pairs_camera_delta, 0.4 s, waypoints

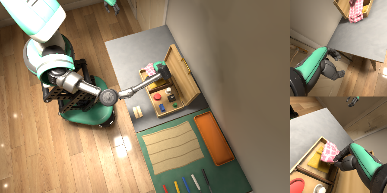R 88 -154 1229, 16 31 94, -36 -87 35, 0, tips 15 37 125, 24 49 125, 6 50 126, -10 43 56, -22 42 51. L -244 -631 1392, 0 38 93, -94 -31 13, 44, tips 15 -17 124, 24 -76 125, 7 -76 125, -10 -40 66, -22 -39 60. Base. Camera 1230, 0 -38 -93

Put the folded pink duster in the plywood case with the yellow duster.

R: position x=+28 y=+77 z=+7 rotation rx=+1.5 ry=+1.9 rz=-0.7 thumb thumb_x=+4 thumb_y=+37 thumb_z=-19 index index_x=-7 index_y=-18 index_z=-9 middle middle_x=-1 middle_y=-19 middle_z=-12 ring ring_x=+0 ring_y=+0 ring_z=+0 little little_x=+0 little_y=+0 little_z=+0 | L: position x=+0 y=+0 z=+0 grip=+1 thumb thumb_x=+0 thumb_y=+0 thumb_z=+0 index index_x=+0 index_y=+0 index_z=+0 middle middle_x=+0 middle_y=+0 middle_z=+0 ring ring_x=+0 ring_y=+0 ring_z=-1 little little_x=+0 little_y=+0 little_z=+0 | base forward=+0 left=+0 turn_left=+0.0
